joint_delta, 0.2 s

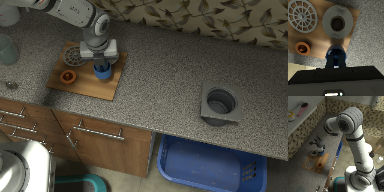R joints 39 26 119 0 35 -39, 411 -287 84, 0 0 -100, 0 -100 0, 11. Torso joints 537. Camera -154 -359 861, 50 -7 -87, -9 -100 2

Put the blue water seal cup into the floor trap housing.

R550484462498555452489
